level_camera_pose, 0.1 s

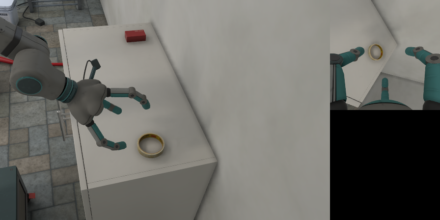R -35 670 578, 76 64 14, 48 -38 -79, 124, tips 0 -72 179, 62 35 179, -63 36 178. Camera 812, 8 73 68, 99 -11 0
R491667394576564514548462421124t500500500i500500500m500500500

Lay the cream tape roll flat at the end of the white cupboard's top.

done
